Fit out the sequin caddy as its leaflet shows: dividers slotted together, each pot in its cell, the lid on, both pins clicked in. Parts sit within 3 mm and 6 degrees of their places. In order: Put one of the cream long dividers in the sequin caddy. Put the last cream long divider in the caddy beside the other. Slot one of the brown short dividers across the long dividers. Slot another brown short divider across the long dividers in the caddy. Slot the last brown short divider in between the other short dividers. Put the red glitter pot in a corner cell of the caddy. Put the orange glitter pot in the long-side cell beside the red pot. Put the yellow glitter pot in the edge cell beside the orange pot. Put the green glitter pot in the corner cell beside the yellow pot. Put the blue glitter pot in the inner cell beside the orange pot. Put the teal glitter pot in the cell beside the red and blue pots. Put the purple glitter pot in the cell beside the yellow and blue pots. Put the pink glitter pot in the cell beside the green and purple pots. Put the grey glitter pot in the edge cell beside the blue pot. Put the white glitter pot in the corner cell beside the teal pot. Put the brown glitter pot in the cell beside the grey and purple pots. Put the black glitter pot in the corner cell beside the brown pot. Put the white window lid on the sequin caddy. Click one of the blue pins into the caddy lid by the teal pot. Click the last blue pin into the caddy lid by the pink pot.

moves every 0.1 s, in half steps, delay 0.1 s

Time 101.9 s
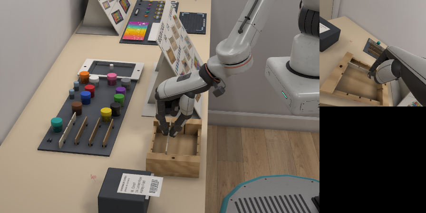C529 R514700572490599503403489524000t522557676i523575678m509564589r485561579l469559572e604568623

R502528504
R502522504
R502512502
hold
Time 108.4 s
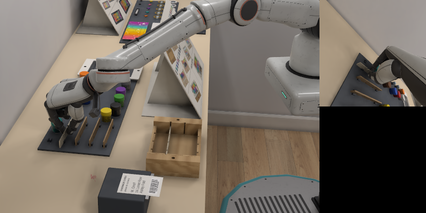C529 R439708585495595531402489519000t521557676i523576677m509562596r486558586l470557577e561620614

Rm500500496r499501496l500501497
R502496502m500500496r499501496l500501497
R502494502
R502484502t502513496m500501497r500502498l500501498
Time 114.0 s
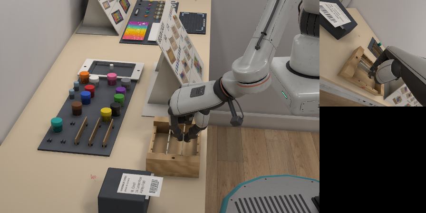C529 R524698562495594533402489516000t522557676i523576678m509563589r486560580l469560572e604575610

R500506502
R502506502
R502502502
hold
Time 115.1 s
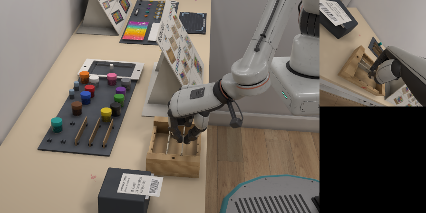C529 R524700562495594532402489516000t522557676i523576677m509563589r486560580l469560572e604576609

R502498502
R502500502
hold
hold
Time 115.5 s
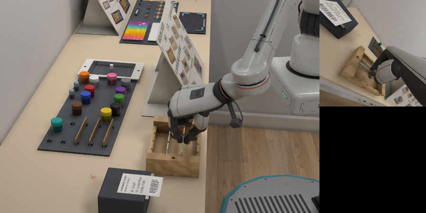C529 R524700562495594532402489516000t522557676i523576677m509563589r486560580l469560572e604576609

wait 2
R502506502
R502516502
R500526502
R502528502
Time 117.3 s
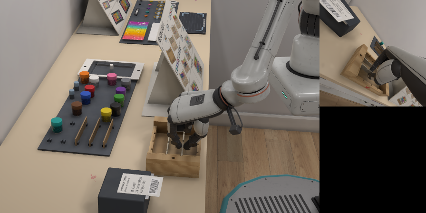C529 R524703562494595532402488516000t521554676i523579678m509563589r486560580l469560572e603577607

R463456519490500496500t500497500m500500505r500500505l501498505
R435470533484502497500t500497500i499502500m500499505r500498505l500498504
R414486541480502495500i500502500m500499510r500498510l501498507
R400494546476502495500r500498507l500500505
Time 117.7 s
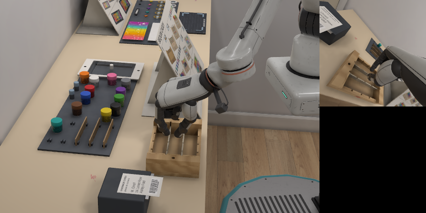C529 R513696566497597524402492518001t521550676i522583678m509562595r486558585l469558576e602573614

R396498550472502497500m500501506r500499506l500501504
R398498550472504497500m500500503r500500503l500500502
R398496550472504497500m499500503r500500503l500499502
R396498548472504499500m499500503
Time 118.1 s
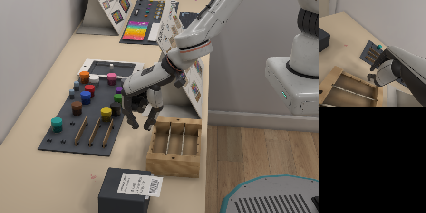C529 R491696575502600505402501521002t521550676i523584678m509562603r486557593l469557582e593573623

R404500546474504499500l501499501
R418502541478506501500m500500501l501499501
R445500528486504503500l501499501
R473500515492502502500l501499501
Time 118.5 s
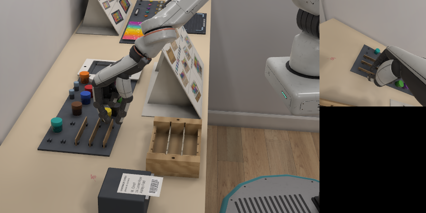C529 R472697583504599488403507523002t521550676i523584678m509562605r486557594l469556584e583577629

R490500506
R494500504
hold
R500498502498500500500
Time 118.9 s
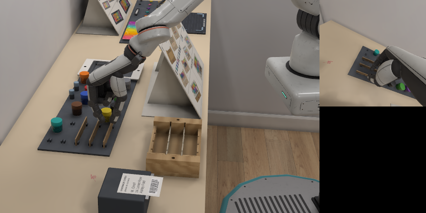C529 R469697584503599485403507523002t521550676i523584678m509562605r486557594l470555584e580579631

hold
hold
hold
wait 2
R502510504
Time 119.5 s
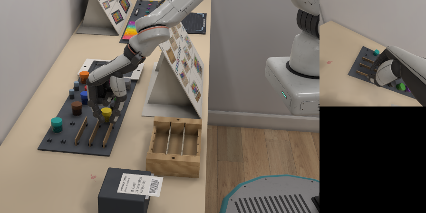C529 R469697584503599485403507523002t521550676i523584678m509562605r486557594l470555584e580579631

R502524506
R502538506502500500500
R502542504
R502538502
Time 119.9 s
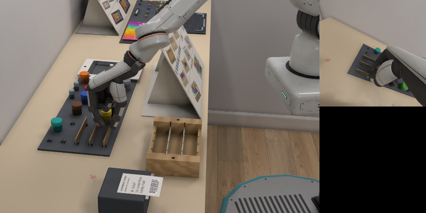C529 R469703585504599486403507523002t521550676i523584678m509562605r486557594l470555584e578581630

R502524502
R502510504
hold
hold
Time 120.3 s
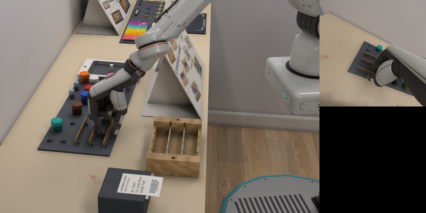C529 R469709585504599486403507523002t521550676i523584678m509562605r486557594l470555584e576583629

hold
Rt500503501i500496501
R502500502
Rt500504500i500494500
R502498502t500505500i501492500
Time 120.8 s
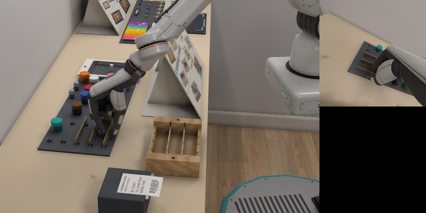C529 R469709585503599486403507523000t521552677i523580679m509562605r486557594l470555584e576583629

Rt500505500
Rt500505500
Rt501505498i501494498m500500499r500500499
R502496502t501510496i502488496m500500496r500500496l500501497
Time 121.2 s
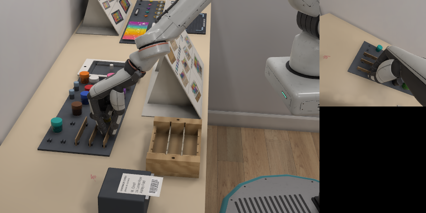C529 R469709585503599486403507523000t521556677i523577679m509562605r486557594l470555584e576583629

R502488502t502514494i503483493m500500495l501500496
R502476500m500500495r500500496l501501496
R502462490500496500500t501515495i502484494m500500496r500500496l501501496
R503452478500488500500m500500496r500500496
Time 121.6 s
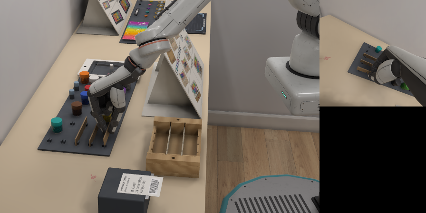C529 R469706585503599486403507523000t522556676i524574678m509562600r486557589l470556580e577582629

R504454458500480502500m500500496r500501496l500501497
R506462438500472504500m500500496r499501496l500501497
R507470426500466502500m500500496r499501496l500501497
R507470422498464502500m501500496r499501496l500501497
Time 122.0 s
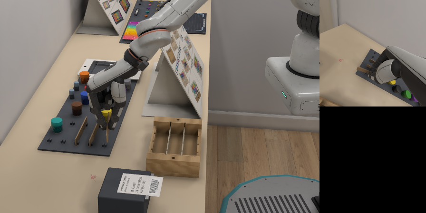C529 R470697574504599487400505506000t521556676i523575678m509562594r486557584l470558576e580580628

R507470422496464502500m501501496
R507470424496464504500m500501497r500502498l500501498
R511472432496464504500
R520478443496464502500
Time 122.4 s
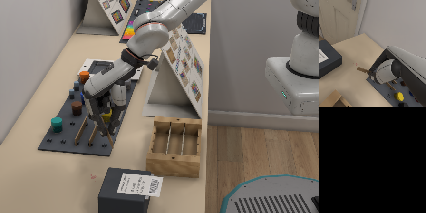C529 R471691556506599488402503479000t521556676i523575678m509563590r486559581l469559573e580582625

R533490469496464502500t502514495m500501499r499502499
R546498492496464502500
R552502508496466502500
R555502512496466502500
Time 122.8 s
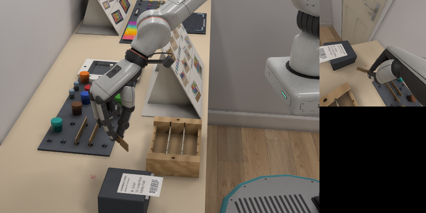C529 R479689550507599489411501454000t521556676i523575678m509564589r485561580l469559572e581581625

R557506514496466502500
R557508514496464500500
R559508514496464498500
R559508514496464498500
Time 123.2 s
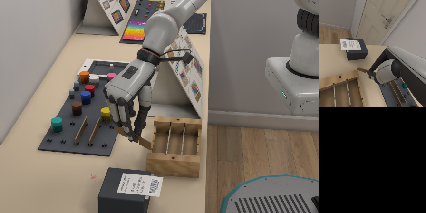C529 R491691552507599489427498432000t521556676i523575678m509564589r485561580l469559572e585576629

R559506514496464498500
R559508514496464498500
R557506514496464498500
R557508514496464498500
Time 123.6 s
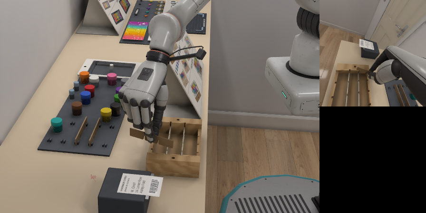C529 R503693554509599489447495415000t521556676i523575678m509564589r485561580l469559572e587573632

R557508514496464498500
R557510514496466498500
R545514512498472496500
R532518509500480496500
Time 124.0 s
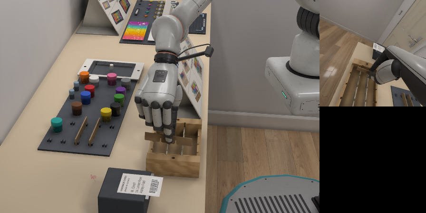C529 R515695556511599489471493405000t521556676i523575678m509564589r485561580l469559572e587572634

R518516507500490496500
R510512506
hold
R502502502
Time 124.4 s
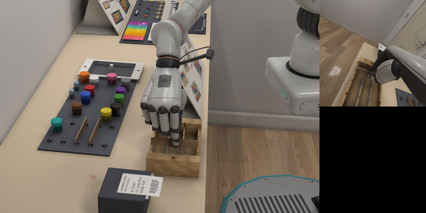C529 R518698557513599490477493403000t521556676i523575678m509564589r485561580l469559572e585574633

hold
hold
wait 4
R502500502500498506500
R504502502500496510500
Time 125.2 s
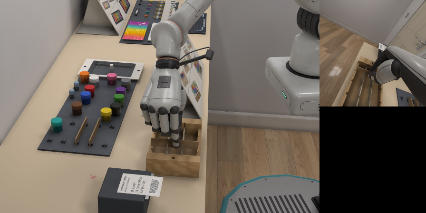C529 R518698557513599490477493403000t521556676i523575678m509564589r485561580l469559572e585574633

R506502502500496510500
R504502500500498508500
R504506500
R502506500500502502500
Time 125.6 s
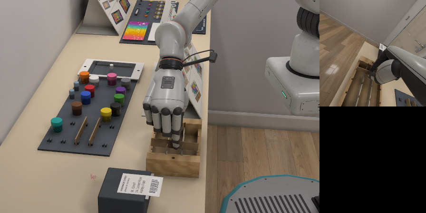C529 R518699557507599491480492402000t521556676i523575678m509564589r485561580l469559572e587573633

R502502502498506502500
R502500502498510504500
R504498502500510504500
R504500500
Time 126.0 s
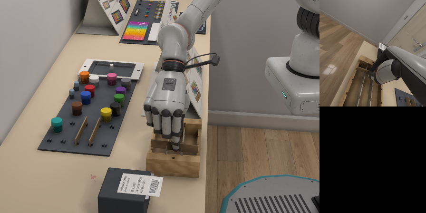C529 R518700557505599490476491403000t521556676i523575678m509564589r485561580l469559572e588572633

R502500500500500500500
R504502502500494496500
R502502502498492492500
R498502502498494490500
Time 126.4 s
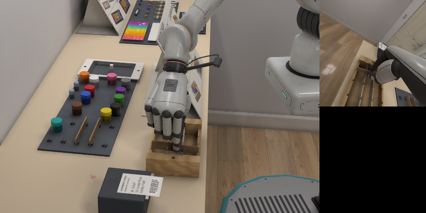C529 R519701556505599490476492403000t521556676i523575678m509564589r485561580l469559572e588572633

R500502504
R502500506
R502498508500500498500
hold
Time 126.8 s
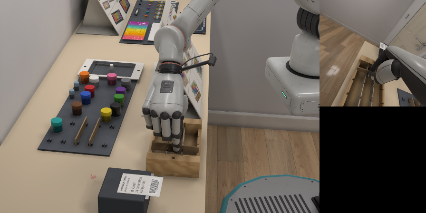C529 R519702557510599490478492403000t521556676i523575678m509564589r485561580l469559572e585574633

R502500504500500498500
R500502502500500498500
R498502500
R496502500500500498500
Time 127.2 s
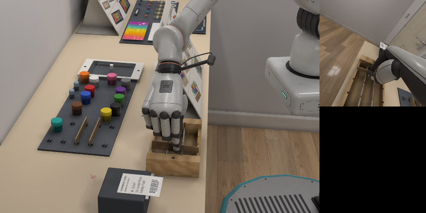C529 R519702557512599490478492403000t521556676i523575678m509564589r485561580l469559572e584575633

R498502500
R500502502
R502502502
R502502502
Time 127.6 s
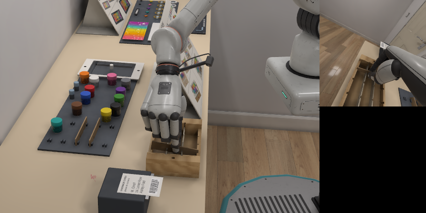C529 R518703557513599490478493403000t522556676i523574678m509564589r485561580l469559572e583576632

hold
hold
hold
hold
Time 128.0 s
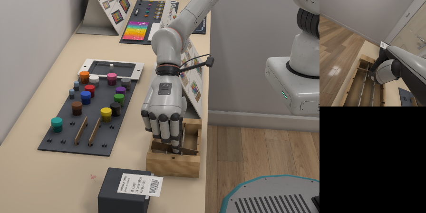C529 R518703557512599490478493403000t522556676i523574678m509564589r485561580l469559572e583576632

hold
R502498502
R504496502
hold
R502500502
hold
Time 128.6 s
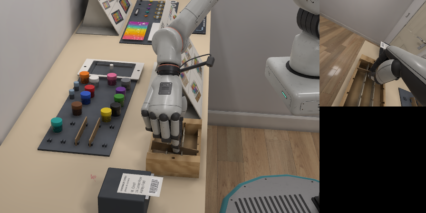C529 R519703557512599490478493403000t521556676i523575678m509564589r485561580l469559572e584575632

hold
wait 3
R502494502
R502488502
R502480502
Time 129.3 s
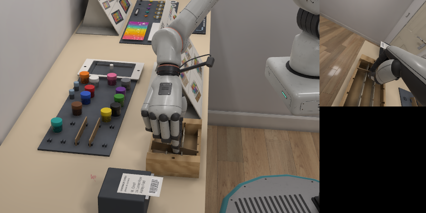C529 R519703557512599490478493403000t521556676i523575678m509564589r485561580l469559572e583576632

R502478502
R502484502
R500488502
R500490502
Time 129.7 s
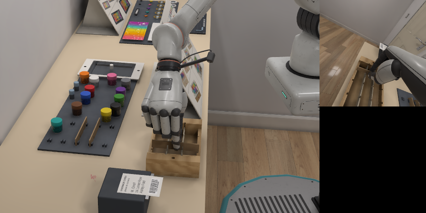C529 R519700557512599490478493403000t521556676i523575678m509564589r485561580l469559572e585574633

hold
R502494502
R502496502
hold
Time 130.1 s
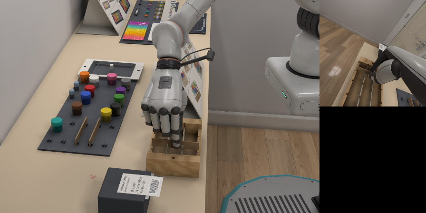C529 R519698557513599490478493403000t521556676i523575678m509564589r485561580l469559572e585574633

hold
hold
R502502502498500506500
R502506502498498510500t503514496
R504508502
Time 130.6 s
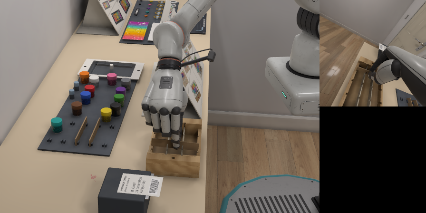C529 R518699557510599489478492403000t521556676i523575678m509564589r485561580l469559572e586573633

R502506502500498504500
R502504502500494502500
R502500504500490502500
R502498504500490502500
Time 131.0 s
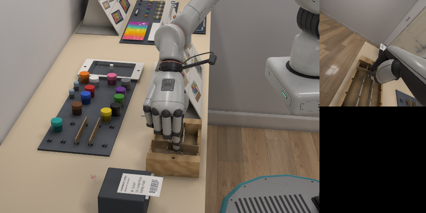C529 R519701557508599490482491402000t522556676i523575678m509564589r485561580l469559572e586574633

R504498504498492502500
R504500504500500500500
R504502504500508494500
R502502502500508492500
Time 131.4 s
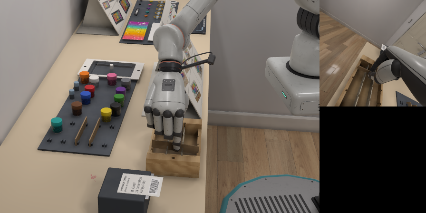C529 R519701557508599490484491402000t522556676i523575678m509564589r485561580l469559572e585574633

R500504502500506492500
R502504500500504494500
R502502500
R502500498498500498500
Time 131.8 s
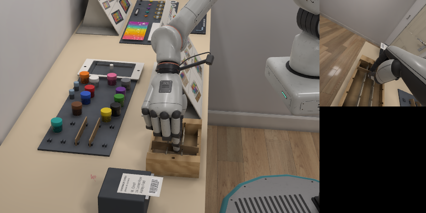C529 R519702557512599489480492402000t522556676i523575678m509564589r485561580l469559572e584575633

hold
R502500500500500498500
R502500502500500498500
R500502504500500498500
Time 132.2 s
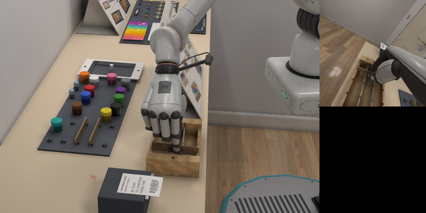C529 R519702556513598489480492402000t521556676i523575678m509564589r485561580l469559572e583576632

R498504504
R498504504
R500502502
R502500502
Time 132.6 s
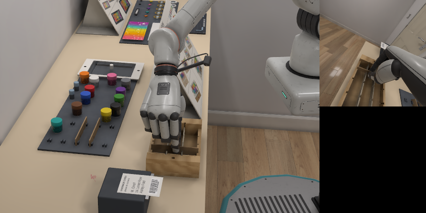C529 R518703557514598489480492402000t522556676i523575678m509564589r485561580l469559572e582577632

R502500502
hold
hold
R502498502
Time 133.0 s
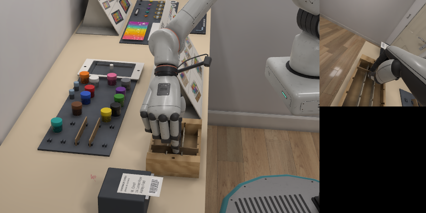C529 R518703557514598489480492402000t522556676i523575678m509564589r485561580l469559572e582577632

hold
hold
R502506502
R502514502
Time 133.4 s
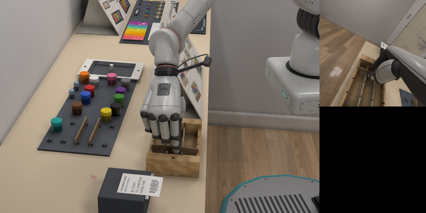C529 R518704557514598489480492402000t522556676i523575678m509564589r485561580l469559572e582577632

R502514502
R502508502
hold
hold
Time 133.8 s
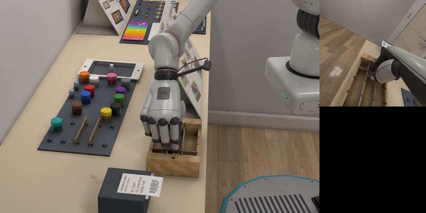C529 R518707557514598489480492402000t522556676i523575678m509564589r485561580l469559572e581578631

hold
R502500502t501507498i501492498
Rt500499500i500499500
Ri500501500
R500498502t500499500i500501499
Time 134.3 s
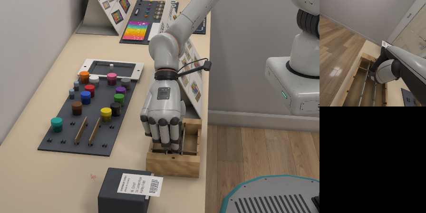C529 R518707557514598489480492402000t521555677i523576679m509564589r485561580l469559572e581578631

R500488502t501498500i500502500
R500476502t500497500i499503500
R500458502t500494500i499508500m500498506r500499502l501498504
R494446498500504500500t500496500i499507500m500499506r500497509l500498504
